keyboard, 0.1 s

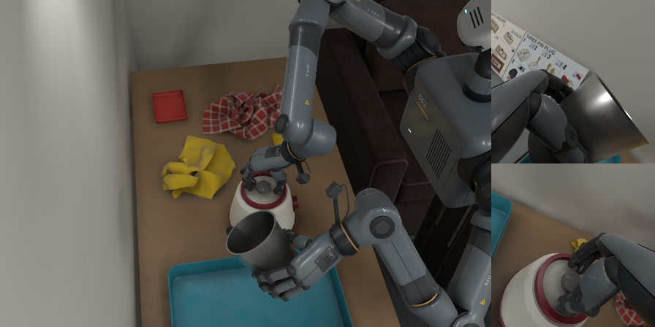R 54 1078 820, 0 100 -1, -96 0 28, 47, tips 17 15 123, 26 78 125, 6 77 124, -13 41 60. L 54 931 527, -71 62 33, 41 -1 91, 90, tips 16 24 117, 27 -83 125, 6 -82 126, -16 -83 122. Camera 1241, 1 77 64, 100 -1 0

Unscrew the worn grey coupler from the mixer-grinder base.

R> w1 e12 z2 ring 0 0 2 L> x14
